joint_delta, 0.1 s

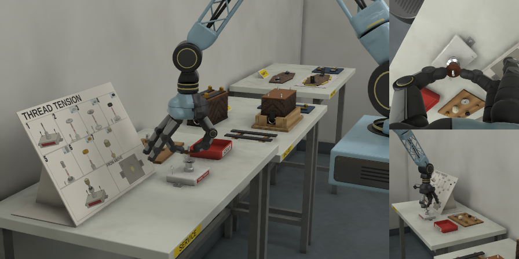R joints 21 34 27 117 -27 35 -19, 634 6 81, 0 -1 -100, 73 69 -1, 26, tips 0 -27 158, 30 113 166, 0 22 159, -30 115 165. Torso joints 533. Camera -93 1389 578, 44 -86 -27, -89 -46 0

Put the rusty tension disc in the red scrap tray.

R511484514498513519489485t500502499i500499501m500495498r500495503
